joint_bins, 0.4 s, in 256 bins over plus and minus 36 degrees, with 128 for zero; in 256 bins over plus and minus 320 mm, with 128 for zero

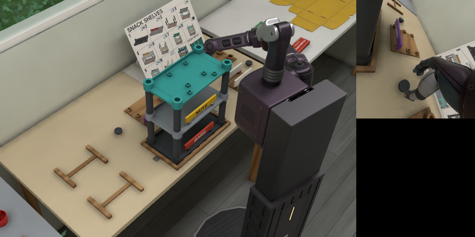R joints 81 31 -108 69 119 -33 -44, 582 -78 62, 1 2 -100, 45 89 2, 50, tips 13 8 104, 20 70 105, 5 70 105, -8 34 56, -18 33 50. Torso joints 686. Base. Camera -668 873 1405, 57 -41 -71, -58 -82 1

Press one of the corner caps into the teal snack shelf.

126 127 129 126 128 128 127 158 128 128 128 128 128 128 128 128 128 128 128 128 128 128 128 128 128 128 128
